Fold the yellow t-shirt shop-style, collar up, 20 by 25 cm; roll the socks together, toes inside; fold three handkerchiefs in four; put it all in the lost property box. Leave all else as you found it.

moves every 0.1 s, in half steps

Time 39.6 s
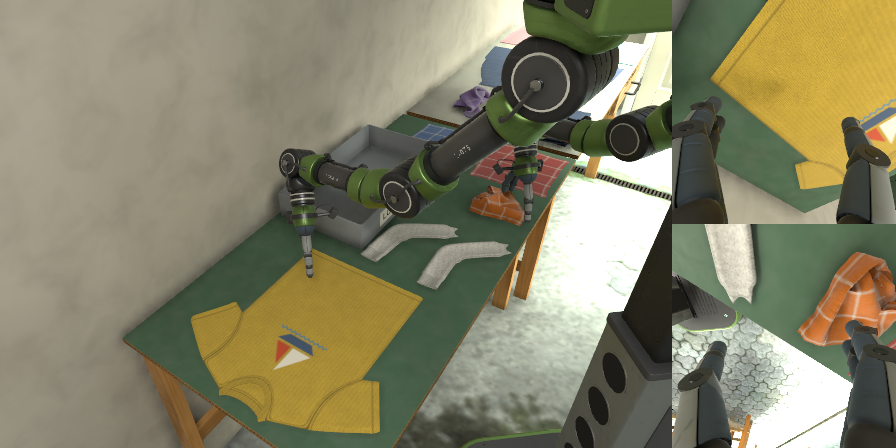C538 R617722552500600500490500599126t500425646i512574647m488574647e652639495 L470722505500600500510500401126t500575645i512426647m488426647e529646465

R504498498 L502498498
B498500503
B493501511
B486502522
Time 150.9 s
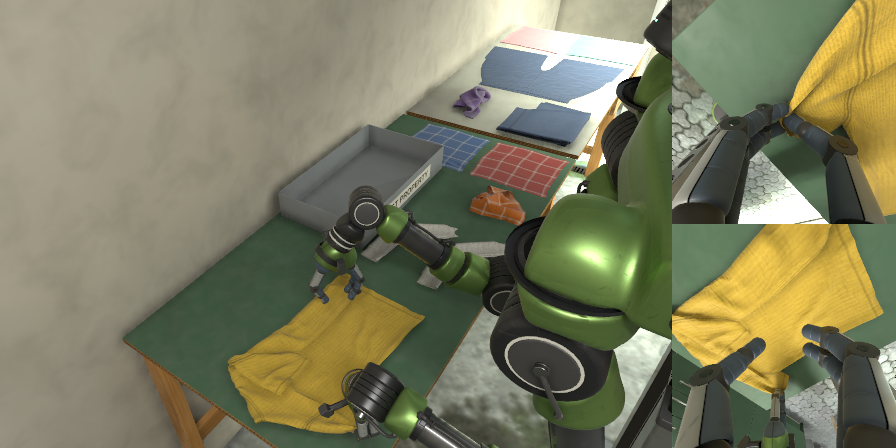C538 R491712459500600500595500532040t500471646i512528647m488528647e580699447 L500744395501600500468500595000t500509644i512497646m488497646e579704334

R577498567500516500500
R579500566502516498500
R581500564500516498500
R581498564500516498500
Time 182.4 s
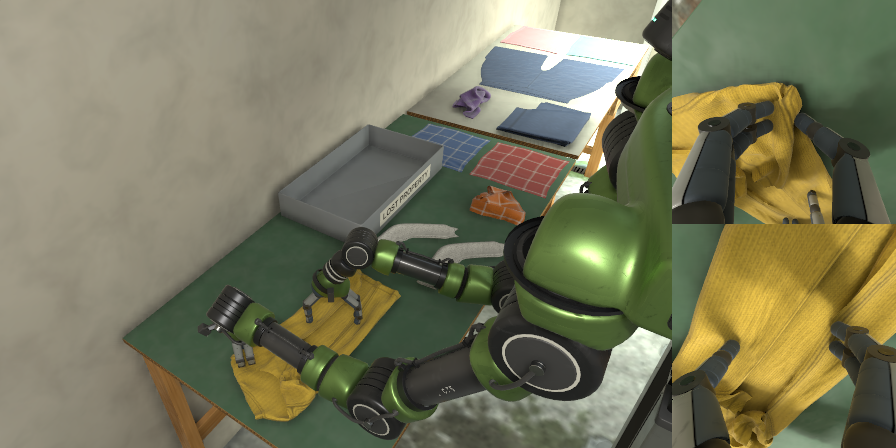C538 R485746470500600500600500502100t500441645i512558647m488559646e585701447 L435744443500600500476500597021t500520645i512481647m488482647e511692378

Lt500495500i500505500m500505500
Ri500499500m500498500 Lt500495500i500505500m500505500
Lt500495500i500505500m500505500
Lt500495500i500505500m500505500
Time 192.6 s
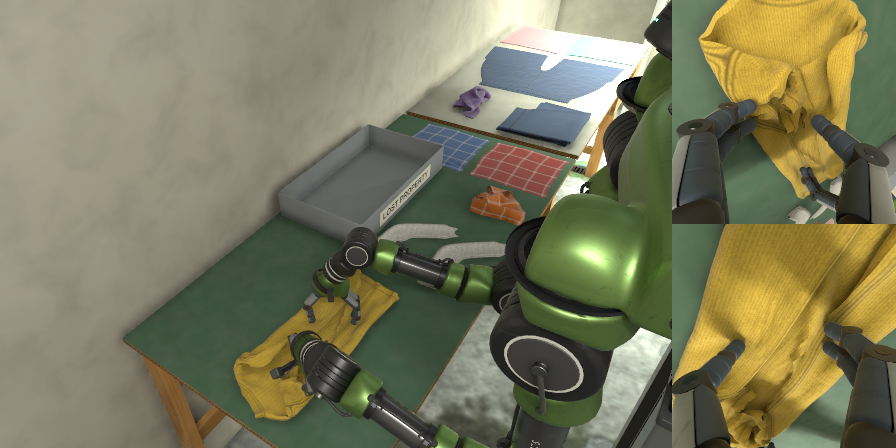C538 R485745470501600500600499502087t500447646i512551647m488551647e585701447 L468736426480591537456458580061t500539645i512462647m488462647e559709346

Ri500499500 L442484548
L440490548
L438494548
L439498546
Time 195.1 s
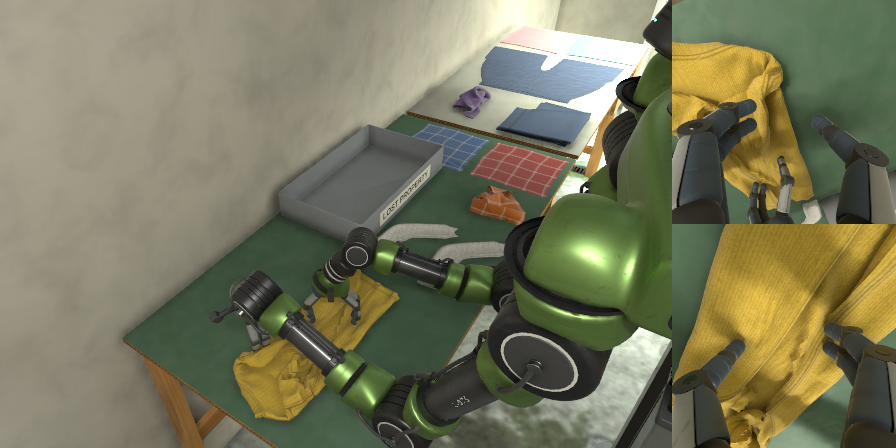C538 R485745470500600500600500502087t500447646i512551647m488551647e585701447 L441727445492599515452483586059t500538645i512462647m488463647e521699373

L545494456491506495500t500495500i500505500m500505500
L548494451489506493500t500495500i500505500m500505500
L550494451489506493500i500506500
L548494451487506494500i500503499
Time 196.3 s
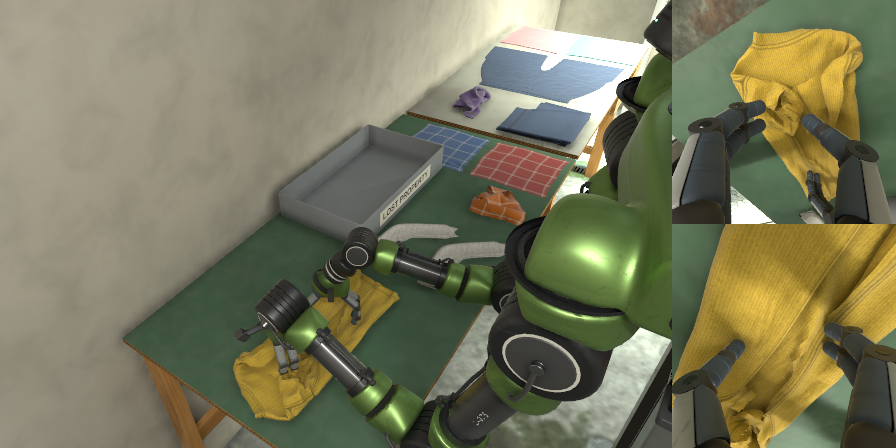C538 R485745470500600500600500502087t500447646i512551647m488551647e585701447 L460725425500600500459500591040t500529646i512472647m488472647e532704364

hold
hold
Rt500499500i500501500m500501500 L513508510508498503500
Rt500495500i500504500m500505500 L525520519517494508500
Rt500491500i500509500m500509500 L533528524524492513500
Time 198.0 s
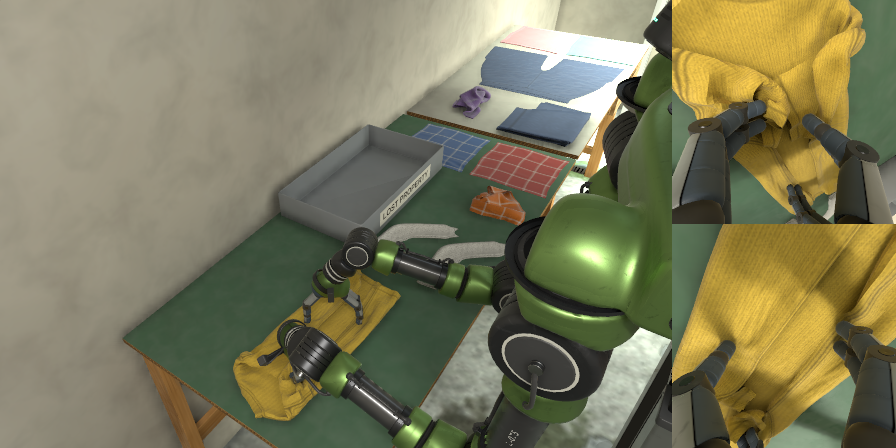C538 R485746470500600500600500502110t500436646i512563647m488563647e585701447 L462739433484594530455466582040t500529645i512472647m488472647e549708352

Rt500512502i500490501m500491502 L463498527
Rt500510501 L461498529
Rm500494501 L461498529
Rt500502500m500496500 L461498529
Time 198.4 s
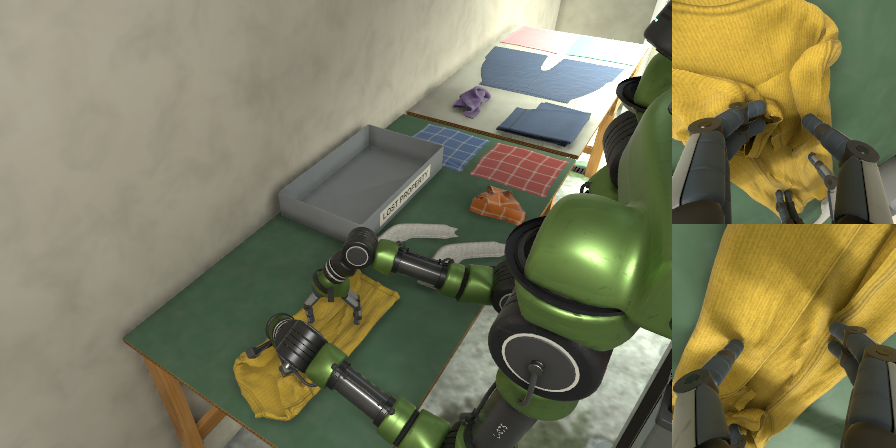C538 R485745470500600500600500502095t500445647i512557647m488557648e585701447 L456739438484594530455466582040t500529645i512472647m488472647e543708357

Ri500498500 L463500527
Rt500499500m500499500 L469502524
Rm500499500 L471504522
Rt500498499 L476508519
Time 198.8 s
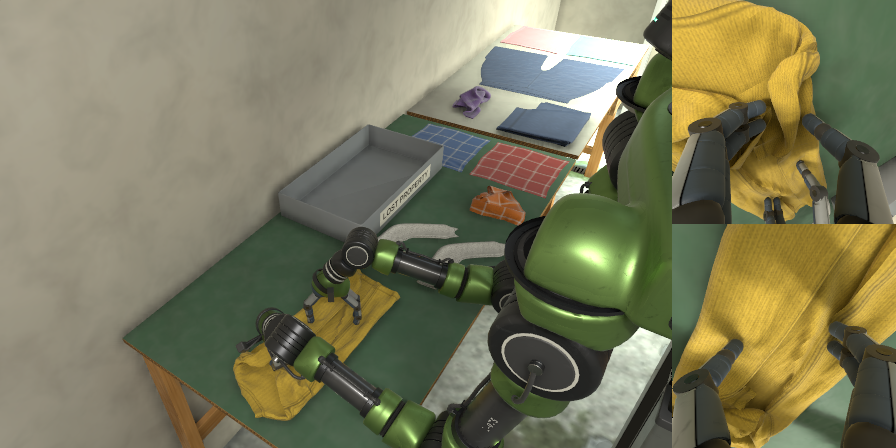C538 R485745470500600500600500502095t500444647i512556647m488557647e585701447 L450740442484594530455466582040t500529645i512472647m488472647e538706361

Ri500500499m500500499 L478510517
L482508514
Ri500499500 L481504512
Ri500498500m500499500 L487502510
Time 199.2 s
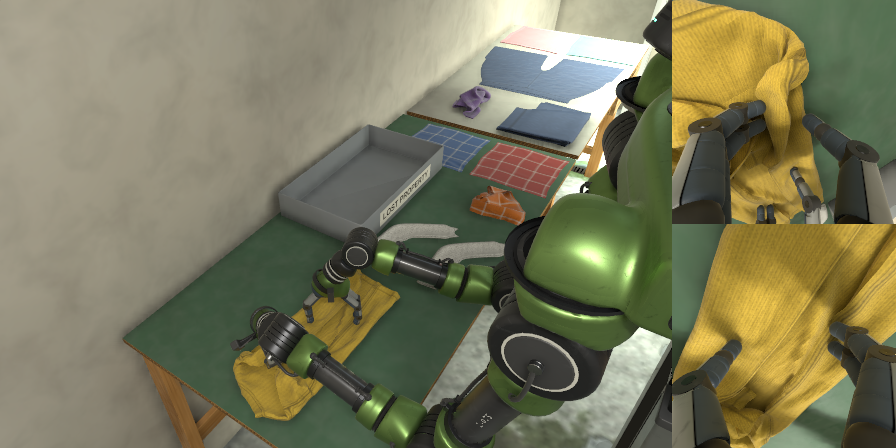C538 R485746470500600500600500502097t500443646i512557646m488557646e585701447 L447742445484594530455466582040t500529645i512472647m488472647e534705363

R504500499 L489498507
R504488499 L494490503494500497500
R504474499t500501500 L496480499489500493500
R504462498500498502500 L495464493485500492500
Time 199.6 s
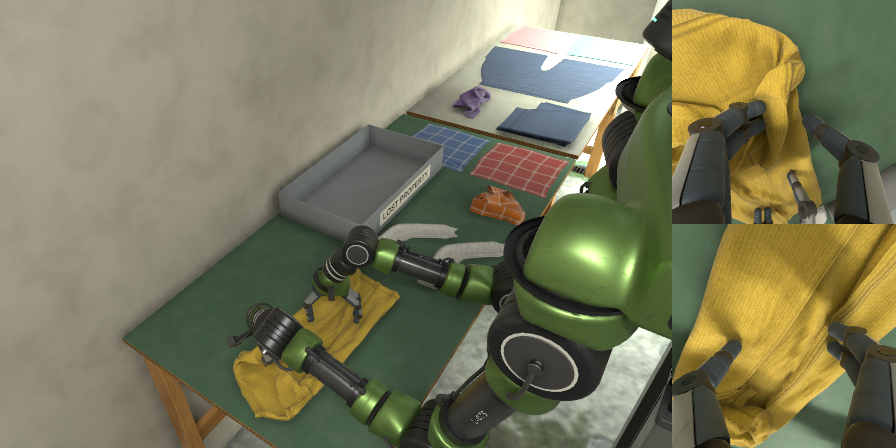C538 R486744470500600500600500502095t500443646i512555646m488556646e586702447 L446740445486595527454470584040t500529645i512472647m488472647e532704365

R503454496m500499500 L494450489483500490500
R505452493t500493500i500507500m500506500 L494440483483500490500
R505450491500496500500t500493500 L493440481481500490500
R504450487500492500500 L491444477483506492500
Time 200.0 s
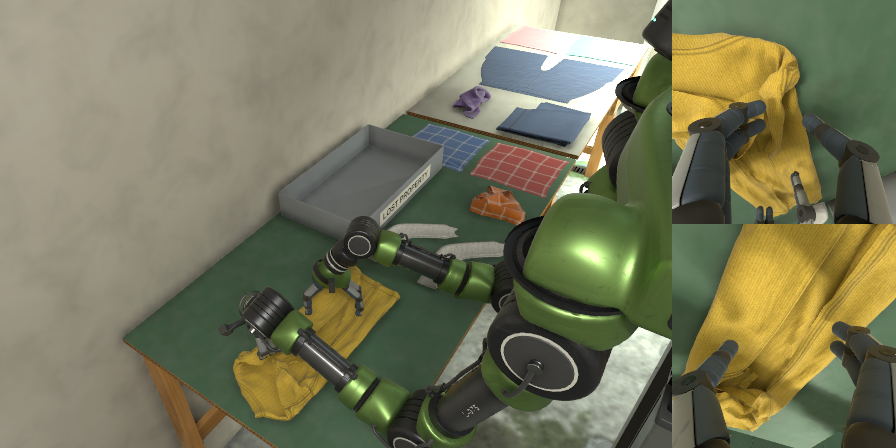C538 R486737469499600500600501503104t500439646i512560647m488560647e585701447 L445732443490598519453479586040t500529645i512472647m488472647e527702368

R504448483500486500500 L488450473485514494500
R503446477500482500500 L489456465487522496500
R502446471500480500500 L487456459487524496500
R503446463500478498500 L488458451487526496500
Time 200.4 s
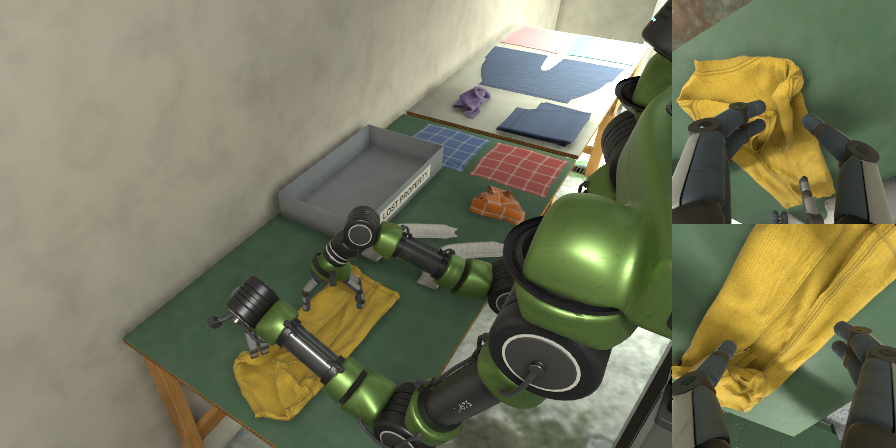C538 R486728465500600500599500513108t500437646i512562646m488562647e583701447 L442724437495599510462488592040t500529645i512472647m488472647e521700370

R503446459500478498500 L485458445487524496500
R502444453500478500500 L486462439489526495500
R500442450500480500500 L485464433489524495500
R501440443500480500500 L485466427489524495500
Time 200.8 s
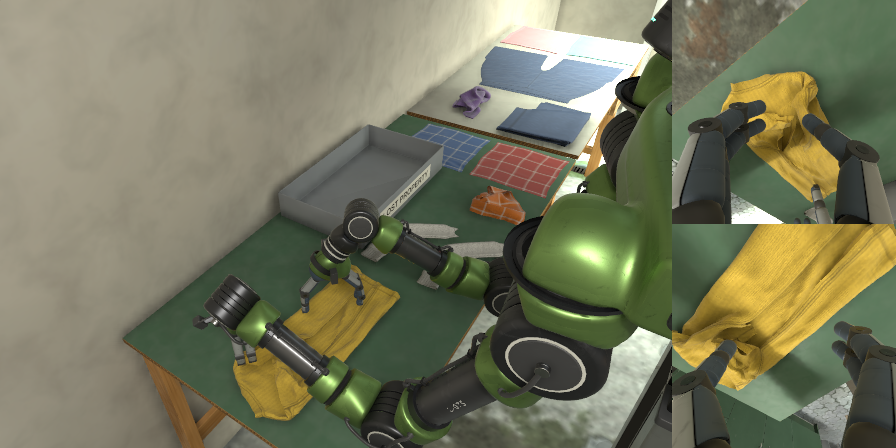C538 R486719458500600500597500525108t500437646i512562646m488562647e581700446 L440718427498600505476495597040t500529645i512472647m488472647e516697370

R500442441500480500500 L485466427487524496500
R500458456 L487474445
R501476476500492500500
hold
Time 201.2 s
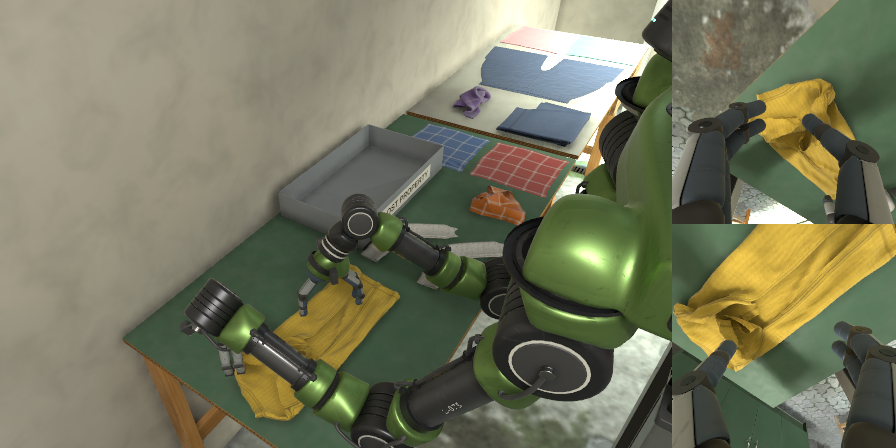C538 R486712451500600501595500532108t500437646i512562646m488562647e578698444 L437715418500600500484500599040t500529645i512472647m488472647e511696368

hold
hold
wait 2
R504498499
R504498501
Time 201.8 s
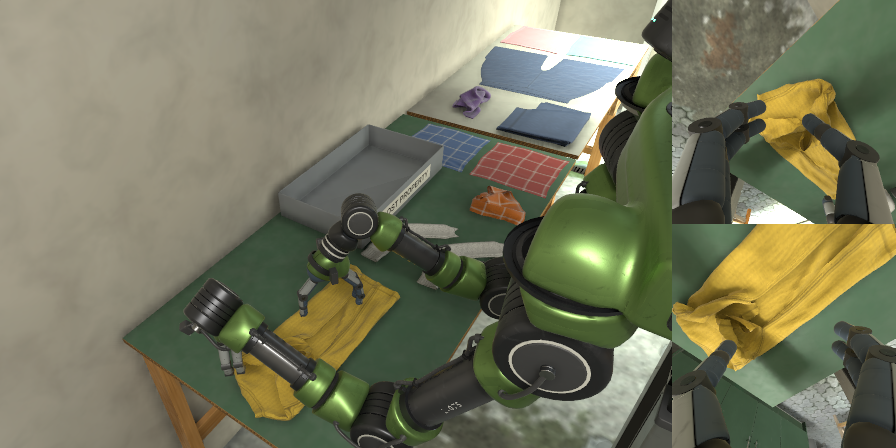C538 R486712451500600500595500532108t500437646i512562646m488562647e577698444 L437715418500600500484500599040t500529645i512472647m488472647e511696368

hold
hold
R498502486500498500500t500508500i500491500m500491500 L497500506504510499500t500505500i500495500m500495500
R492506473500494500500t500512500i500488500m500488500 L491500511508518499500
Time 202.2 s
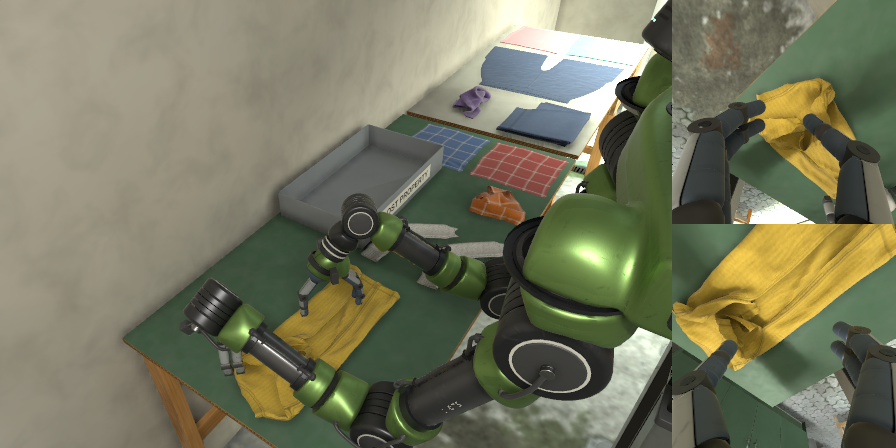C538 R486713450500600500595500533100t500440646i512558646m488558647e577698444 L437715419500600501486499599044t500531645i512470647m488470647e511695368

R487508461500492500500t500511500i500488500m500488500 L486500516512524498500
R484510458500492500500t500511500i500488500m500488500 L484502516514526496500
R482512456500492500500t500511500i500488500m500488500 L484504516514526496500
R482514456500492500500t500511500i500488500m500488500 L484504518514526496500m500499500
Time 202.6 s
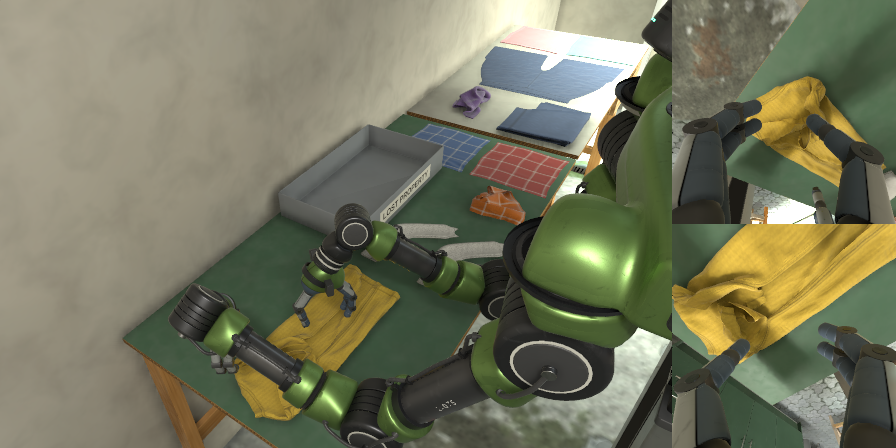C538 R483715443501600500593499537072t500454646i512543646m488543647e576698442 L434715422503600508501492600049t500534645i512467647m488468647e507693369

R482516456500492500500t500511500i500488500m500488500 L486508518514526498500
R482516456498492502500t500512500i500488500m500488500 L486508518516526498500
R482516456498492502500t500512500i500490500m500490500 L488510516516526498500
R480518456500492502500t500508498i500494499m500494499 L490510515514526498500
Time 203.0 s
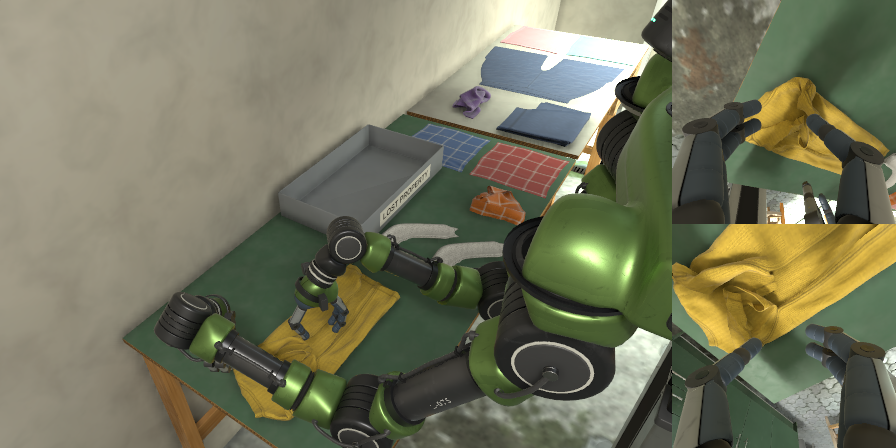C538 R479717436500600500591500541045t500468646i512531647m488530647e575697440 L432717425506599515515484598050t500534645i512467647m488467647e503691369

R480518456500492500500t500503500i500498500m500497500 L490510513514526498500
R478520456500492500500t500508498i500494499m500494499 L492512513514526496500
R478520456500492500500t500516496i500488498m500487498 L492514513514526496500
R476520455500492500500t500503500i500497500m500498500 L494514513514526496500
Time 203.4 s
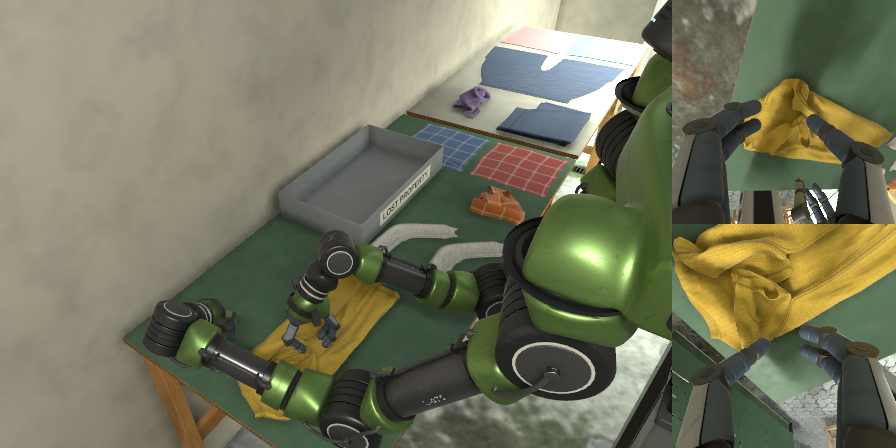C538 R475721429500600500589499545026t500479643i512523645m488522645e572696437 L430720427511597521529476593050t500534645i512467647m488467647e499687369

R474520453500492502500t500495502i500503501m500503501 L495516511514526498500
R471522451498490502500 L497516510514526498500
R467522446498490502500 L499518510514526498500
R465524444498488500500t500498500 L499516510514526498500
